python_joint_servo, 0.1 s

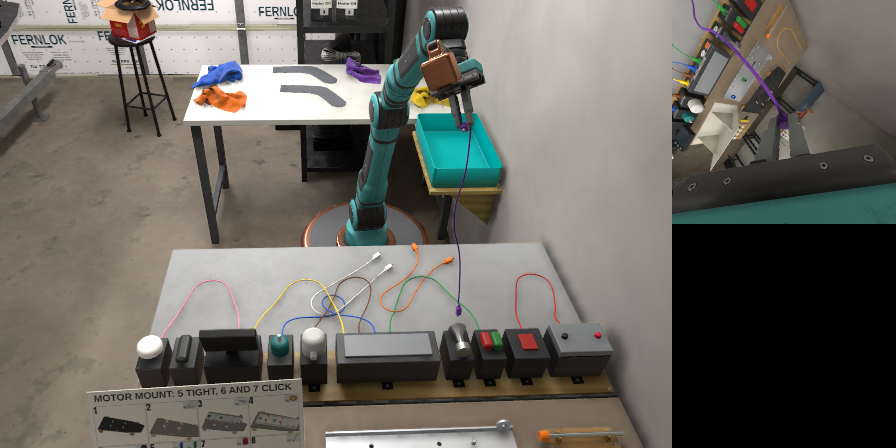R joints -15 12 35 1 81 44, 757 195 631, 75 22 -63, 22 81 55, 13. Camera 1807 1 1209, -76 -6 -65, -9 100 1
arm.servo_j([-0.269, 0.218, 0.610, 0.015, 1.420, 0.769])
arm.gripper.move(0.013)

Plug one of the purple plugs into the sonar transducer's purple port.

arm.servo_j([-0.266, 0.266, 0.493, 0.029, 1.481, 0.770])
arm.gripper.move(0.000)
